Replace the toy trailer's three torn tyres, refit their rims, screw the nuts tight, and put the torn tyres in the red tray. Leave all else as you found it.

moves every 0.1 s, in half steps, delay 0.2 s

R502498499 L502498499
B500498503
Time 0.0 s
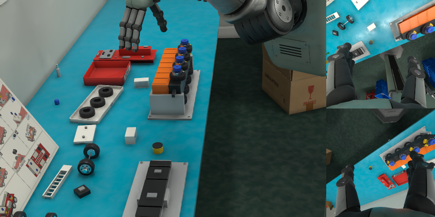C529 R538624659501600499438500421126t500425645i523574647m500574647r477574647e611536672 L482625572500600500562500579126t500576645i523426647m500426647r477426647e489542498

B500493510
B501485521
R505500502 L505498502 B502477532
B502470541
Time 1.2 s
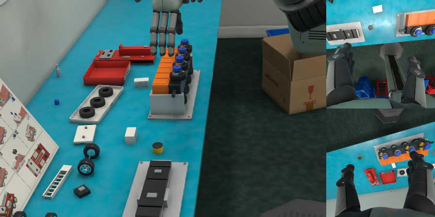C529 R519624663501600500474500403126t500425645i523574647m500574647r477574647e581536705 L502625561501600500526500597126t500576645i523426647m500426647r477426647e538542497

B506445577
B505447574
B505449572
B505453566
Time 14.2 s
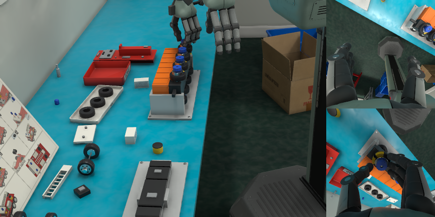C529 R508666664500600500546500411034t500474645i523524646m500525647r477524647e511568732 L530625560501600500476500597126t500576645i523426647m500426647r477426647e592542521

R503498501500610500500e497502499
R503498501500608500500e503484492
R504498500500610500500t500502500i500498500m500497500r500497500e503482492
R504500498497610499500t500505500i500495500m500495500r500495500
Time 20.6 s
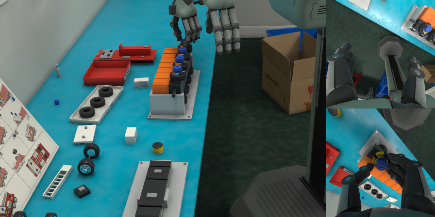C529 R508666664500600500547500412033t500474645i523524646m500525646r477525647e512567732 L530625560501600500476500597126t500576645i523426647m500426647r477426647e592541521

R505498502499610498500
R504498500498608501500
R502500499500610500500t500504499i500498500m500498500r500497499e496504495
R502500499500610500500t500506499i500495500m500496500r500494499e501484493
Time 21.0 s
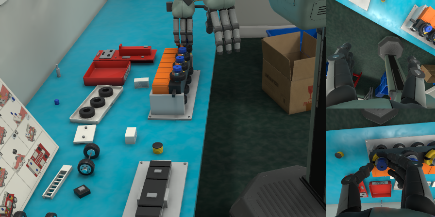C529 R509665664500600500466500406033t500474645i523524646m500525646r477525647e511569733 L530625560501600500476500597126t500576645i523426647m500426647r477426647e592542521

R502498499498594501500r500495500e505480493
R504498500500554500500t500505500i500495500m500496500r500496500
Rt500504500i500496500m500501500r500496500
Rt500502500i500499500m500499500r500500499
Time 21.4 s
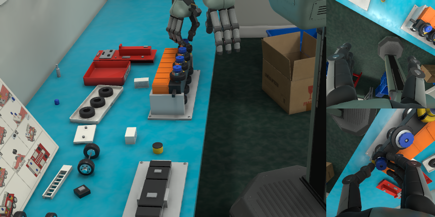C529 R509666664500600500412500452026t500478645i523520646m500522646r477520646e512566731 L530625560501600500476500597126t500576645i523426647m500426647r477426647e592541521

Rt500505498i500499499m500496499r500499499
R501498502498486501500t500510496i500497498m500493498r500497499
R501498502500444500500i500496498m500492498
R501498502500408500500t500510496i500496499m500491498r500495499e503492496
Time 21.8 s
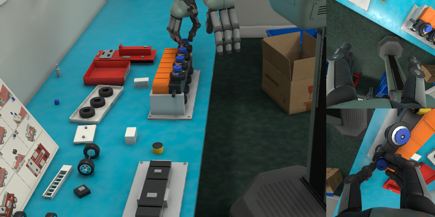C529 R509666664500600501411500453024t500481644i523518646m500523647r477518645e512566732 L530625560501600500476500597126t500576645i523426647m500426647r477426647e592542521

R501498502500394500500i500497500
R500498500500390500500m500490498
R500498500500390500500t500509497i500498500e502492495
R500498500501390502500r500499500
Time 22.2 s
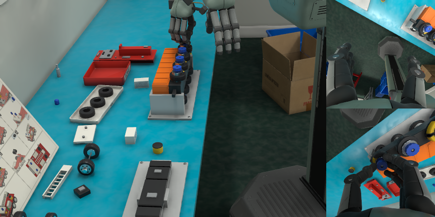C529 R509666664500600500460500408022t500483644i523513645m500523647r477513645e512565732 L530625560501600500476500597126t500576645i523426647m500426647r477426647e592542521

R502498499501390502500t500510497m500489497
R502498499502390499500i500499500r500499500e500494496
R502498499502392499500r500499500
R502498499501390502500e503488492
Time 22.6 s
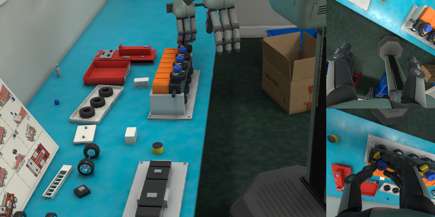C529 R508666664500600500540500409022t500483644i523512645m500522647r477512645e513564731 L530625560501600500476500597126t500576645i523426647m500426647r477426647e592541521

R504498498501390502500
R504498498500390500500t500508497
R503498501502390499500i500501500m500490497r500501500e503490492
R503498501501392502500t500507498
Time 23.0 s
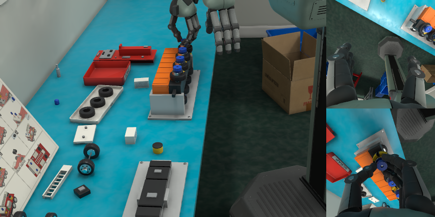C529 R508665663500600500595500468022t500483644i523511645m500522647r477512645e513562731 L530625560501600500476500597126t500576645i523426647m500426647r477426647e592541521

R504498500501392502500m500490498
R504498500500390500500e502490490
R503498501502388499500m500491498r500500501
R504500503501390502500i500501501r500501501
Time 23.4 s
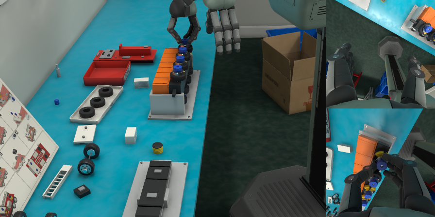C529 R508665663500600500588500547022t500482645i523512645m500522647r477513645e514559729 L530625560501600500476500597126t500576645i523426647m500426647r477426647e592542521

R504500503501390502500t500507498m500492498e504490494
R504498503500390500500t500506498m500493498
R504498503502390499500t500505498i500501500r500501500e496508500
R504500503500390500500i500501500m500494498
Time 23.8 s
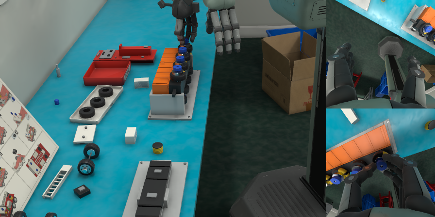C529 R508665663500600500524500597022t500482645i523513645m500522647r477513645e515557728 L530626560501600500476500597126t500576645i523426647m500426647r477426647e592542521

R504500505500392500500t500504498r500502500
R504498505501392502500r500501500
R504498503501390502500t500507498m500493498
R504498503500388500500t500510497i500498500m500492498r500498500e504490494
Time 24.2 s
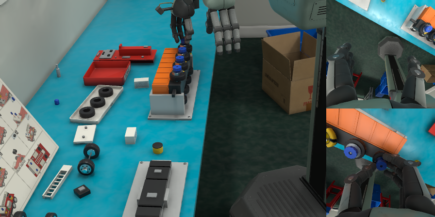C529 R509665663501600500445500584023t500481645i523514646m500521647r477514645e515558728 L529625560501600500476500597126t500576645i523426647m500426647r477426647e592542521

R504498503500390500500t500512496i500497499m500491497r500497499
R502498504500404500500t500507497i500498499m500494498r500498499
R501498502500446500500t500501500i500501500m500498500r500501500
R501498502500494500500t500498500i500503501m500499500r500503501
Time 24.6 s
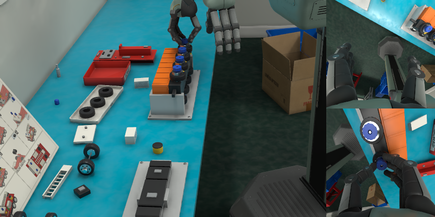C529 R509665663500600500401500517022t500483645i523512645m500522647r477513645e515556728 L530625560501600500476500597126t500576645i523426647m500426647r477426647e592542521

R500498500500552500500t500498500m500500499e498502496
R500500500500592500500t500498500i500503501m500500499r500503501
R502500499498606501500t500498500i500503500m500501500r500503500
R502500499498610501500t500496500i500505500m500504500r500505500e495508503
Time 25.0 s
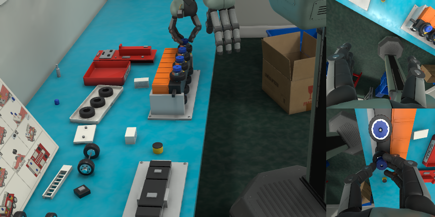C529 R509665663501600500404500528025t500480645i523514646m500523647r477515646e515557728 L530626560501600500476500597126t500576645i523426647m500426647r477426647e592542521

R500500500500608500500t500494500i500507500m500505500r500507500
R500498500500608500500i500507501m500503500
R500498500500610500500t500497500m500500499r500505501e496510502
R501500502500610500500m500498500
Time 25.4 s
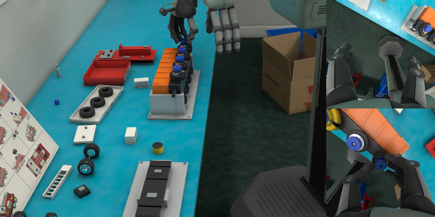C529 R509665663500600500455500589033t500476645i523520646m500527647r477521646e514559729 L530625560501600500476500597126t500576645i523426647m500426647r477426647e592541521

R501500502500610500500i500502500m500498500
R503500501498608501500e496508502
R501498502498608501500m500499500
R501498502500608500500
